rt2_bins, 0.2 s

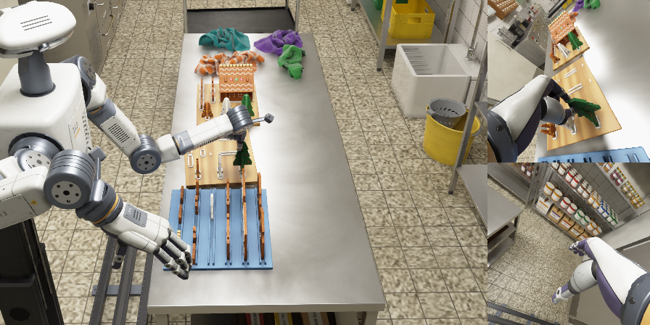R 365 -507 1430, 0 0 -100, 100 0 0, 96, tips 15 -12 123, 21 106 124, 4 106 125, -13 107 122, -28 104 102. L 523 499 983, 1 8 -100, 19 -98 -7, 0, tips 15 -36 124, 17 -54 126, 6 -46 63, -10 -43 56, -21 -40 52. Base. Camera 511 -1254 2189, 1 81 -59, 100 -1 1

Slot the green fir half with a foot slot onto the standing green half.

0 128 128 128 128 128 128 0 128 128 128 128 128 128 128 128 128 128 128 128 128 128 128 128 128 118 128 128 128 255 128 128 128 128 128 128 128 128 128 128 128 128 128 128 128 128 128 128
